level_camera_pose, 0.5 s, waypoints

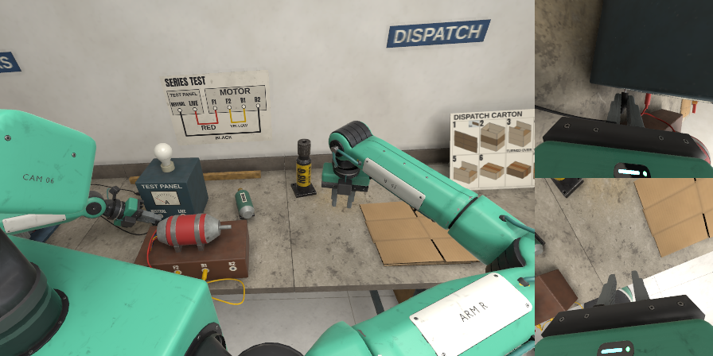R 172 500 582, 4 99 16, 97 0 -25, 28. L -438 665 727, 64 68 36, 74 -67 -5, 11. Base. Camera 720, -4 57 82, 100 6 0
R543625395504599516597500475028 L391666432564568536574433495011 B500500500

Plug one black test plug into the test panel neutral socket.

R543625395504599516597500475029 L391666435564568537574433495000
